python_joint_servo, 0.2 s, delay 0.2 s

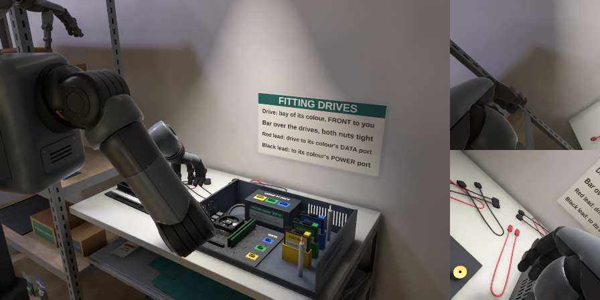R joints -5 37 -32 129 -5 -82 57, 463 -206 151, 3 -3 -100, 97 -23 4, 41, tips 17 18 124, 26 76 125, 6 75 125, -15 76 121. L joints 55 70 -6 136 72 -101 50, 485 187 591, 26 0 -97, -95 20 -26, 96, tips 17 13 122, 29 -106 123, 6 -107 125, -18 -107 121. Torso joints 743. Base. Camera -485 -655 636, 89 30 -34, 31 -95 -3
right.servo_j([-0.079, 0.640, -0.567, 2.255, -0.092, -1.423, 0.999])
right.gripper.move(0.041)
right.move_thumb(0.017, 0.018, 0.124)
right.move_index(0.026, 0.076, 0.125)
right.move_middle(0.006, 0.075, 0.125)
right.move_ring(-0.015, 0.076, 0.121)
left.servo_j([0.961, 1.216, -0.107, 2.374, 1.254, -1.758, 0.881])
left.gripper.move(0.096)
left.move_thumb(0.017, 0.013, 0.122)
left.move_index(0.029, -0.106, 0.123)
left.move_middle(0.006, -0.107, 0.125)
left.move_ring(-0.018, -0.107, 0.121)
torso.move(0.743)
base.move(0.000, 0.000, 0.000)

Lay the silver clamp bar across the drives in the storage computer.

right.servo_j([0.136, 0.432, -0.770, 2.080, -0.228, -1.563, 1.109])
right.move_middle(0.006, 0.076, 0.125)
left.servo_j([0.959, 1.216, -0.106, 2.374, 1.254, -1.757, 0.880])
